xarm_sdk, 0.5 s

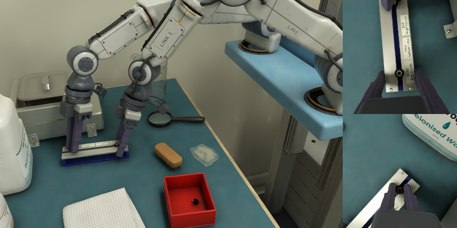R 929 -6 47, 27 16 -95, 52 -85 0, 14. L 803 7 30, 34 -3 -94, -10 -99 0, 50. Camera 873 745 627, -24 -79 -56, -96 29 0
right.set_servo_cartesian([928.8, -5.5, 46.6, 179.8, -18.2, 31.5])
right.set_gripper_position(149)
left.set_servo_cartesian([802.6, 7.3, 29.6, -180.0, -20.1, -5.8])
left.set_gripper_position(528)

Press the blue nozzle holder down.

right.set_servo_cartesian([928.6, -5.9, 44.9, 180.2, -18.2, 31.3])
right.set_gripper_position(308)
left.set_servo_cartesian([802.7, 7.2, 29.4, -180.0, -20.1, -5.8])
left.set_gripper_position(441)
